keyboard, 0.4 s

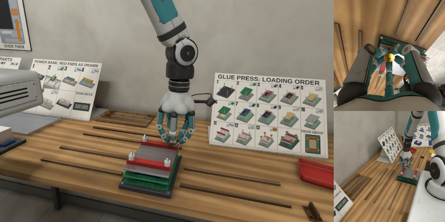R 38 265 530, 0 100 0, -75 0 -66, 24, tips 0 -20 146, 19 -7 146, 12 16 146, -13 17 147, -19 -6 146. Base. Camera 361, 1 32 95, 100 -4 0

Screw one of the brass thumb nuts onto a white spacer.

> r2 w1 e1 z5 thumb 0 -3 -1 index 3 -1 0 middle 2 4 0 ring -1 3 0 little -3 -2 0
